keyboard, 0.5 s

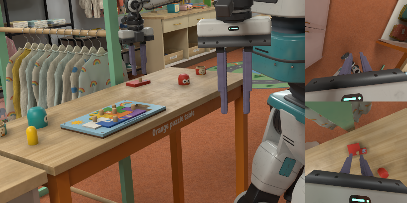R -79 372 1730, 0 100 -1, 93 0 37, 29. L 141 257 822, 0 100 0, -98 0 20, 29. Camera 430, -2 28 96, 100 7 0

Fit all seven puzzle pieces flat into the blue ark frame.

R> d1 f6 w7
